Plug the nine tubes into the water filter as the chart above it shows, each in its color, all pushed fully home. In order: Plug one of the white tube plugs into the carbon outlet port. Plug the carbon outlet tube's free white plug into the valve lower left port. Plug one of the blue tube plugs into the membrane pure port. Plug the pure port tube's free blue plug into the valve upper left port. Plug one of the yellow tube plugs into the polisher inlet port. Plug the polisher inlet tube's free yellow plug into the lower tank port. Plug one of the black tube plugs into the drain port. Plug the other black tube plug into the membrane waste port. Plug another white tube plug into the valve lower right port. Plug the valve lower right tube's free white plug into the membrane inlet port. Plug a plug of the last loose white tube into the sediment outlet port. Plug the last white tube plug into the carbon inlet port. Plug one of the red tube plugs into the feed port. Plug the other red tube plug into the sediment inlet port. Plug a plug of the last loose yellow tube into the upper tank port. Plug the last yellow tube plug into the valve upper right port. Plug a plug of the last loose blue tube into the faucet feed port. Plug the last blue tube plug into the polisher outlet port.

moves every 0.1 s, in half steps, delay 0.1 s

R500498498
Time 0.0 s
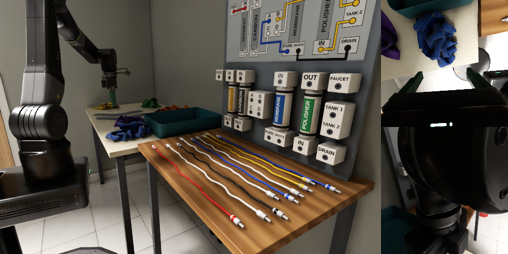C517 R399548526500600500539500408110e381439451

B501496501
B505486505
B510472510
B514460514
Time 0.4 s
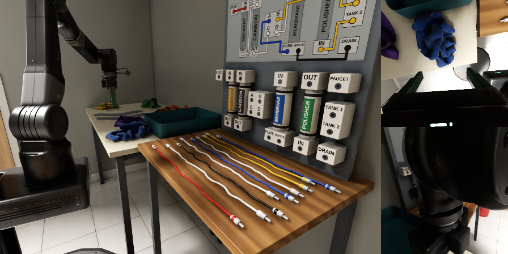C517 R401548524500600500540499408110e382439449

B517451517
B519446519
B520445520
B519448519
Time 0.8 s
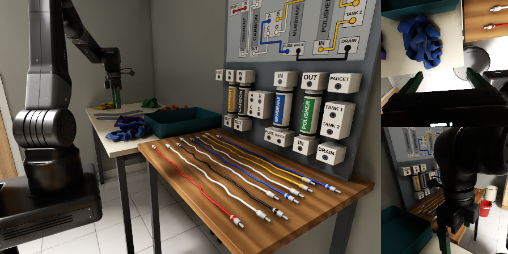C517 R411547508500600500545500411110e395439433

B517454517
B513462513
B509474509
B504488505
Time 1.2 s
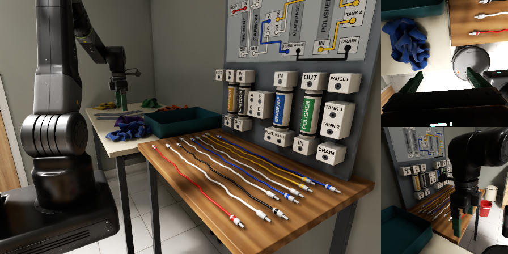C517 R421548495500600500549500413110e409439419

hold
hold
hold
hold
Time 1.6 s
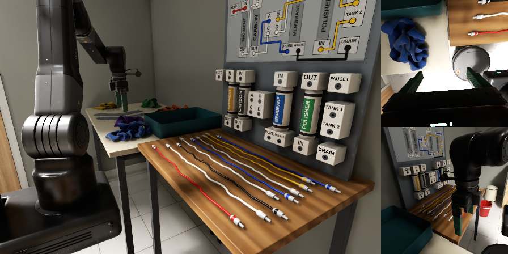C517 R420548495500600500550500413110e411439417

R522496499503494499460
R544494501503486499460
R570490502503478497460
R590488505504472495500
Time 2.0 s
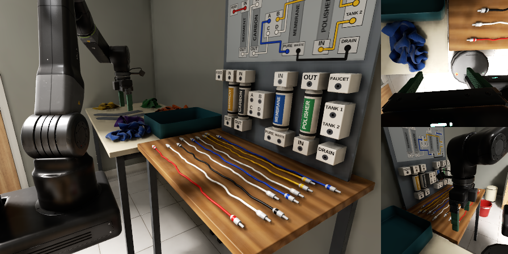C517 R427547495501600501556500417110e412439417

R600486507506470496500
R602488507506468496460
R600488507506466494460
R597488508508466495460
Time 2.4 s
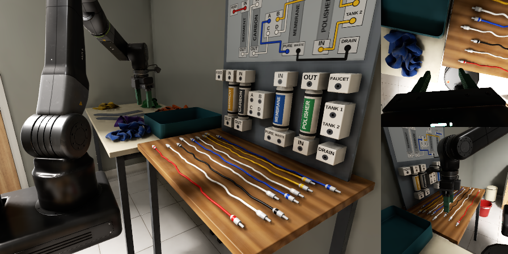C517 R449544497503600506574502433070e419439418

R593488508508466495462
R589488507509466493500
R583488507511466493500
R576488507512466496500
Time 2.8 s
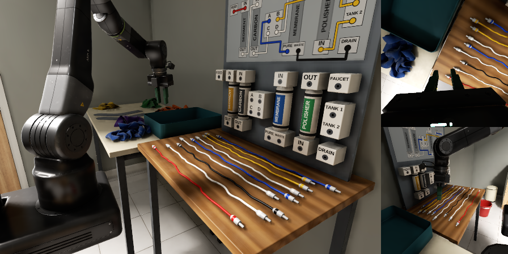C517 R469542499504599513589502455026e426441420

R570488506512468496500
R564490506512468496500
R553492507515468495500
R542492507517468495500
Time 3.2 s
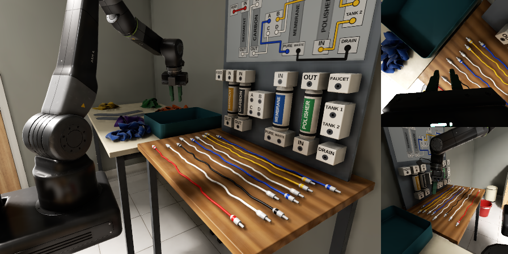C517 R485540501502597524598503479026e432442421

R530492505518468498500
R522492504518470498500
R516494504520472499500
R513496505519470501500
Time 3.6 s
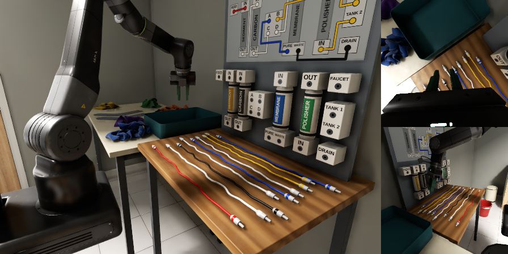C517 R491539503496593536600503503026e437443420

R516496504519470501500
R521496501521470501500
R525496501520470503500
R532496501520470503500
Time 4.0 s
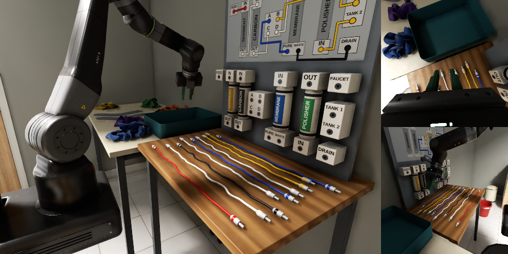C517 R495538504486587548597502526026e442444420

R537498498519472505500
R539498497517474506500
R533498497513478505500
R525498496509484503500
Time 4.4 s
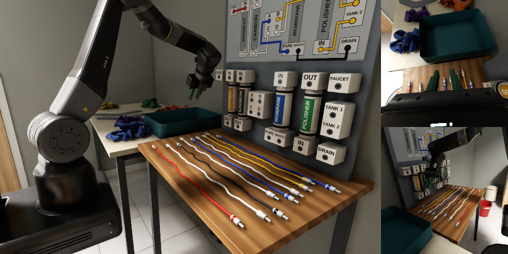C517 R504538505471579555589501546026e452448422

R512498496506492502500
hold
hold
hold
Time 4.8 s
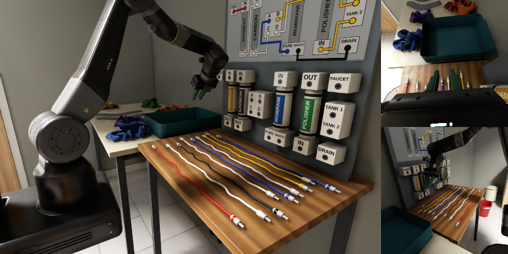C517 R506538504467576556586500551026e457451423

hold
R496498499
hold
R496498499
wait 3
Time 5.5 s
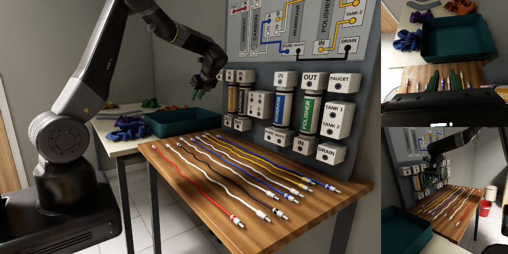C517 R506538504467577556586500550026e456450423

R499506497e500508500
R499518497e500520500
R498530499e500534500
R498542499e502542501
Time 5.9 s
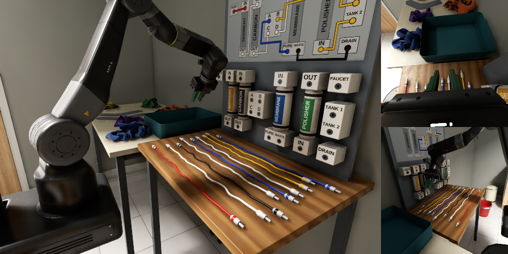C517 R506541504467577556586500550026e456452423

R499550497e503546503
R499548497e503544503
R500542500e502542501
R498538499e500540500
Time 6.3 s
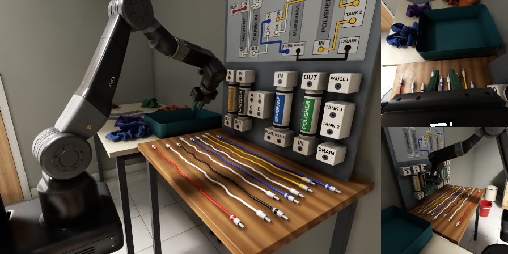C517 R506552504467577555586500550026e457462423

R499538497e500540500
R499536497e500540500
R501538498e500540500
R498538499e500540500
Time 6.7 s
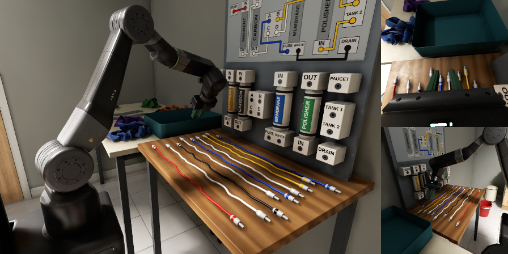C517 R506561504467577556586500550026e457471423

R498538499e500540500
R498536499e500540500
R501536498e500540500
R499530497e499538497
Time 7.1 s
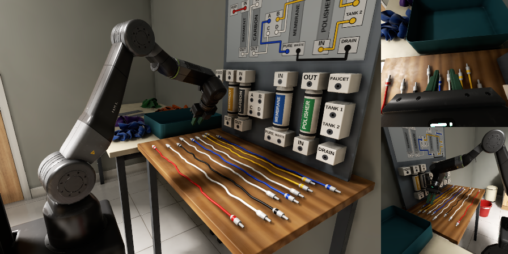C517 R506570504467577556586500550026e457480423

R499516497e497528497
hold
hold
hold
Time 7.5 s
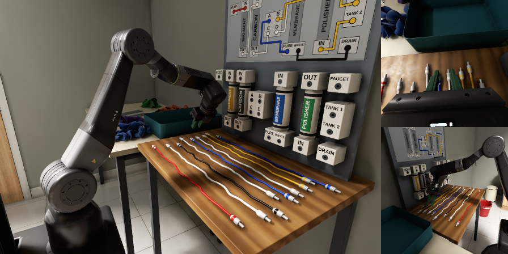C517 R506573504467576556586500550026e456486423

hold
hold
R502516501
R508534503501502498500
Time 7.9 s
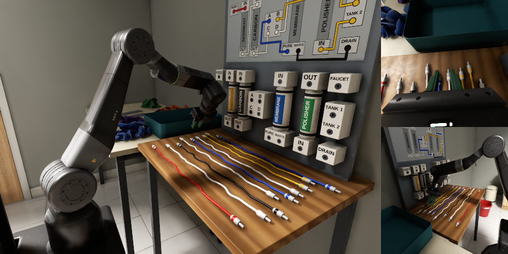C517 R506573504468577556586500550026e456485423

R511550504
R511556504500502500500
R508550503
R503536499
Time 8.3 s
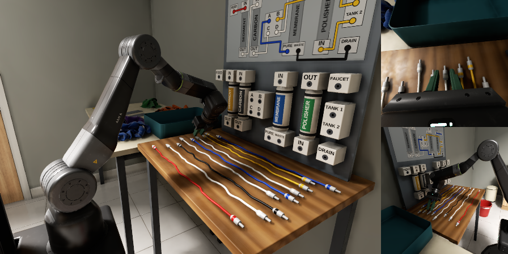C517 R508585506468577556587500549026e460489426

R499518497
R499508497
hold
hold
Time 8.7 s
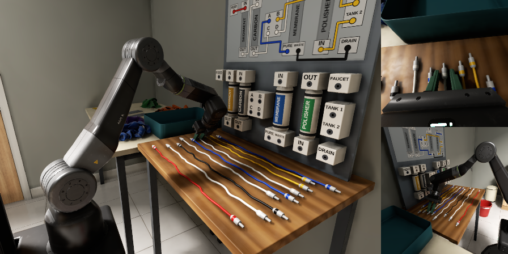C517 R508588505468577556587500549026e462491428

R499500497500500500474
R499502497
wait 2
R500502500
hold
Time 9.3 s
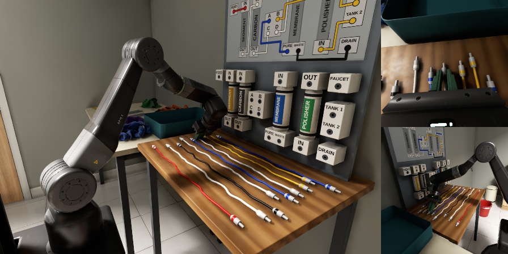C517 R508588505468576556587500549012e462491428

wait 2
R500480500
R499456497500502500500
R495426492501508498500
R491408484501514498500
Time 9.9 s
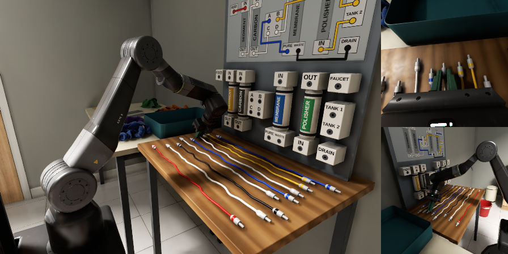C517 R508584505469577556587500549011e461490427

R486406474500522500500
R483414466499530502500
R480424461500534500500
R481436459500536500500
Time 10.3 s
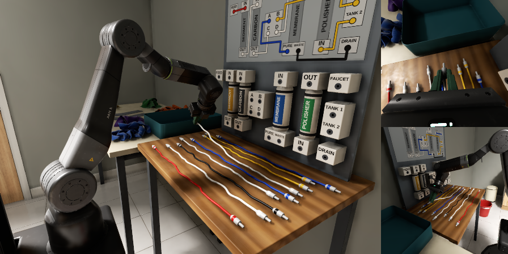C517 R506565500479577561594500533011e449480415

R487446461500536500500
R490454462498536499500
R495462466498536499500
R499468468500536500500
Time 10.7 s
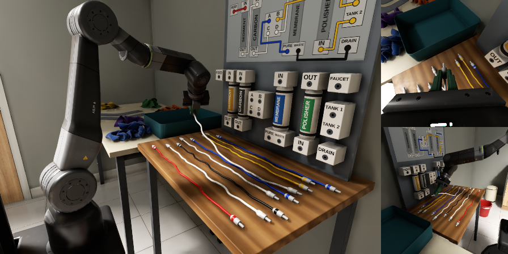C517 R503552492496577564600500506011e435472403

R505478470500536500500
R510486474500536500500
R515494476500536500500
R521500478500536500500
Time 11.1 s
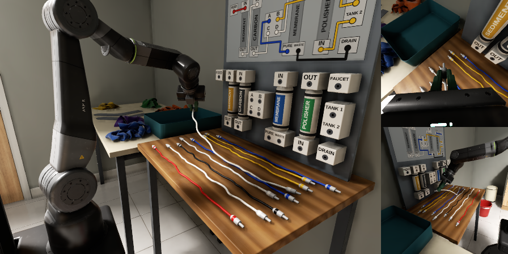C517 R504547485514577563598500478011e426470395

R525508479500536500500
R530516483498538499500
R537522486498538499500
R544530490500536500500
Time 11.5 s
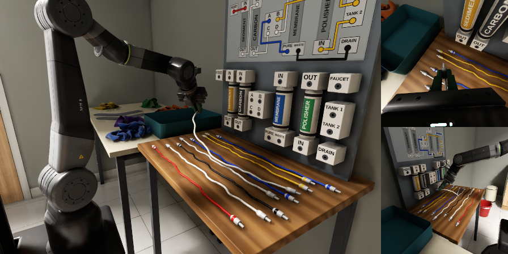C517 R510549481531577556588500452011e424469394

R550538493500536500500
R555546495500538500500
R560550498500538500500
R565552502501536498500
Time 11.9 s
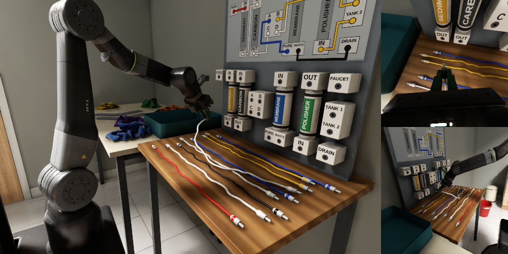C517 R521557479545577545571500430012e430471401

R571548509501532498500
R574540514500526500500
R568526523500516500500
R559512526
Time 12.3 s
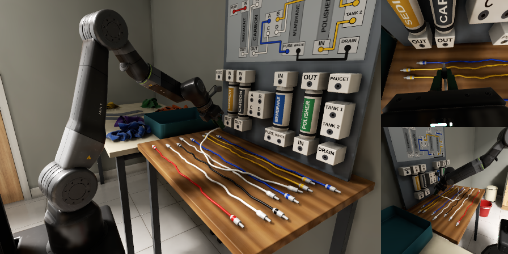C517 R536568482554578533552500415012e442477414

R543502522
R529498515
R514496507
hold
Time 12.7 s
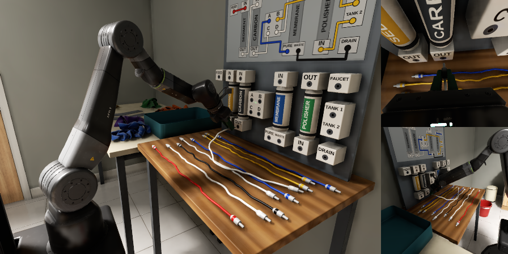C517 R547570487555577531550499413012e449481420

hold
R498498499
R500498500
R507498505
R514498507502500501500
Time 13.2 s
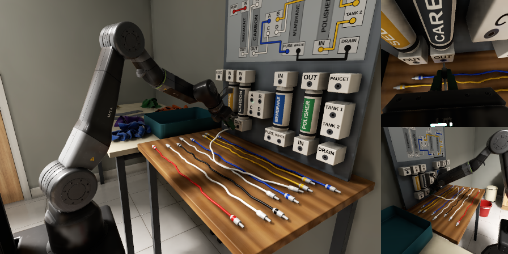C517 R547570488555577531550499413012e450482421

R516498508
R514498507
R511498506
hold
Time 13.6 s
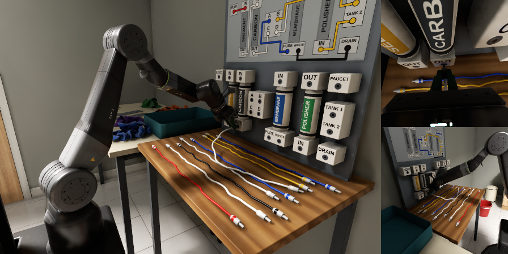C517 R550570489554578532550500413012e452483422

hold
R506498502
R508498503
R514500507
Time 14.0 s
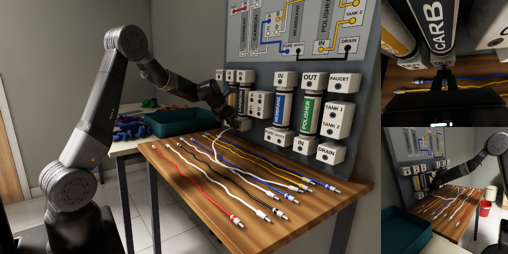C517 R550570490554578532550500413012e452483423

R523500513501500496500
R532502516
R539502521504500495500
R539502521505500493500
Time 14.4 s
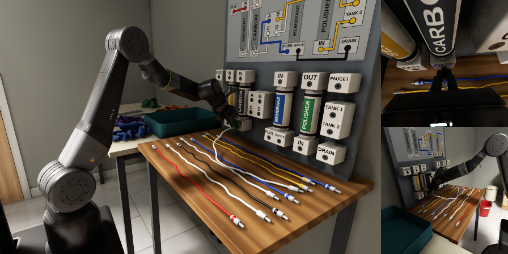C517 R552570490554579531550500413012e453485424

R534502519
R523502513
R511500506505500493514
R504500501
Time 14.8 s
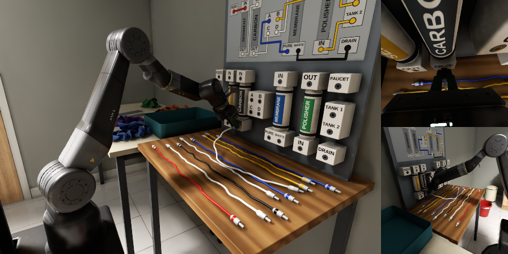C517 R552570491553579531550500413012e454485424

R499498497504500495500
R497498497
hold
hold
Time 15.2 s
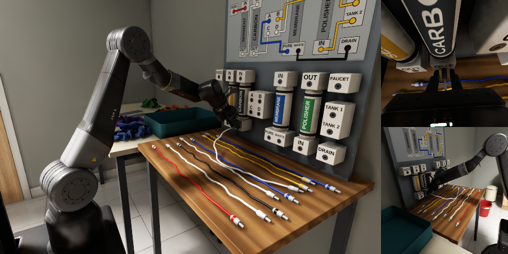C517 R552570490555578532550500413026e453484423

hold
hold
hold
hold
R486486491
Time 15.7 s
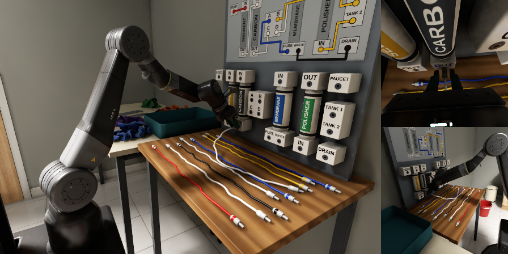C517 R552570490555577532550500413026e452484423

R478472479500502500500
R483458453500512500500
R497454431500522500500
R515458418501530498500
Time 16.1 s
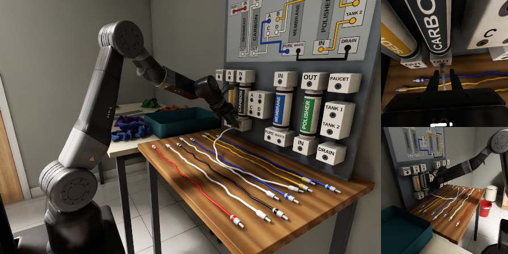C517 R549564485556577530547500412026e448480418

R528470412500534500500
R534484408500534500500
R532496405500534500500
R529504402499534502500
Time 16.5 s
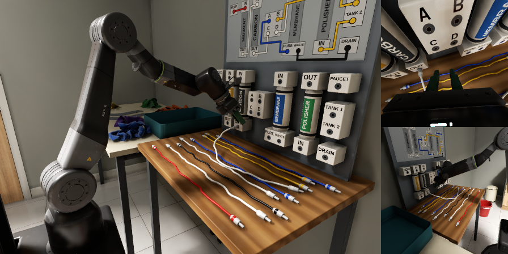C517 R554558466562577516524501403026e446478412

R528510400499534502500
R526514399499534502500
R524518400499534502500
R525520403500534500500
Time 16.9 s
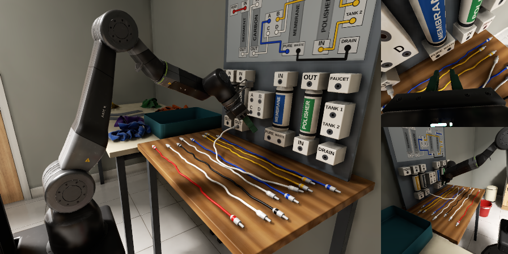C517 R561560444563578499498501400026e449477408

R525522403500534500500
R525522403498534499500
R525524403498534499500
R524526404498534499500
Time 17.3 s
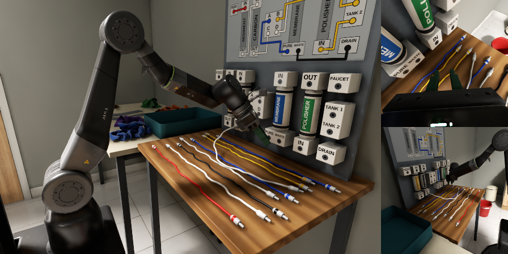C517 R567565423560578483472500404026e455479405

R524526404499534497500
R523526408499534497500
R521526414499532497500
R516520431499526497500
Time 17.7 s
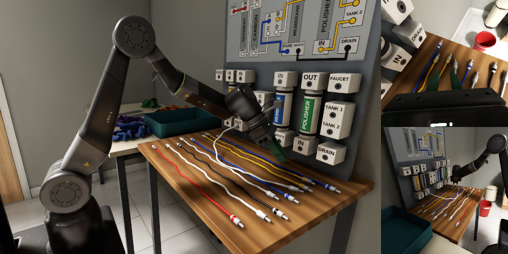C517 R573571402554578468448500414026e463482402

R511512453499518497500
R504506476
R500502494498502499500
hold
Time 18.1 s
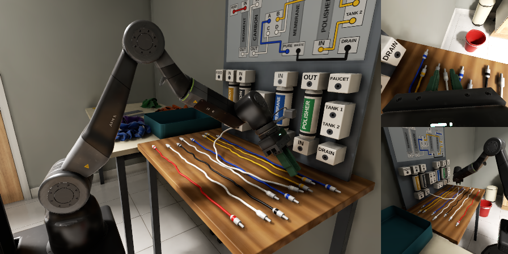C517 R576575391550577460437501423026e469485400

R497498501500500500500
hold
R497500501
R497512501501498503500
R498526499503494503500
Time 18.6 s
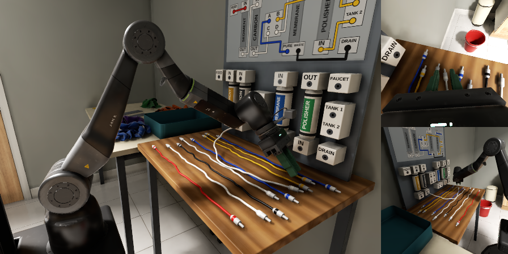C517 R576575391550577459437500423026e469485401

R498540499505492504500
R498546499504494506500
R498540499503496503500
R497530501
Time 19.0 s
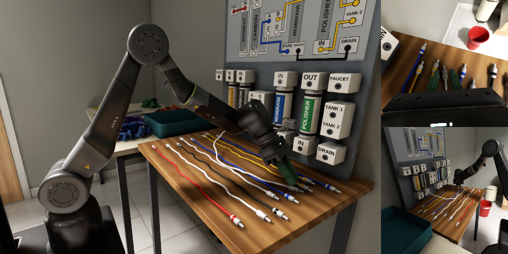C517 R576584391549579464440500420026e472487400

R497516501
R497508501
hold
hold
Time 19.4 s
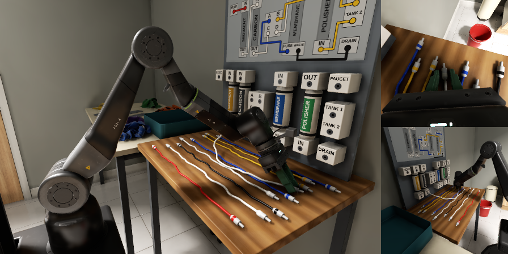C517 R576588391549580465441501419026e474488401

R500498500500500500474
hold
R498500499
hold
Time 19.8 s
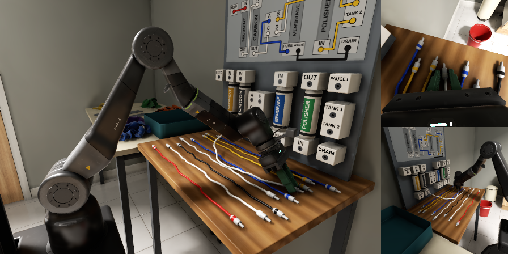C517 R576588391549580465441500419013e474488401

hold
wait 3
R497478501
R497452503500498500500
R488424510500494500500
